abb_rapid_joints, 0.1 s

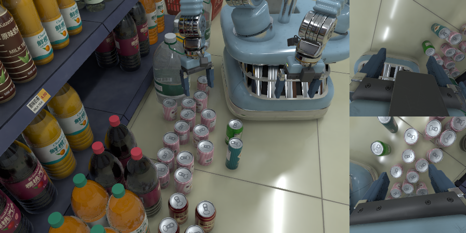R joints 42 14 3 138 -20 11 -50, 340 -380 291, 20 11 -97, 46 -89 0, 88. L joints -50 49 -18 100 -4 45 40, 443 -84 350, 0 0 -100, 0 -100 0, 94. Torso joints 78. Camera 1128 -431 950, -70 -3 -71, -2 100 -3
T_ROB_R: MoveAbsJ [41.8,14.3,2.9,137.6,-19.9,10.9,-49.6], vmax, fine, tool0;
T_ROB_R: g_MoveTo 88.0;
T_ROB_L: MoveAbsJ [-50.1,49.2,-17.7,99.8,-3.7,44.6,39.7], vmax, fine, tool0;
T_ROB_L: g_MoveTo 94.0;
Set_torso [77.6];

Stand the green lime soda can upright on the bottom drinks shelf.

T_ROB_R: MoveAbsJ [53.2,21.1,13.1,138.7,-19.5,4.3,-61.9], vmax, fine, tool0;
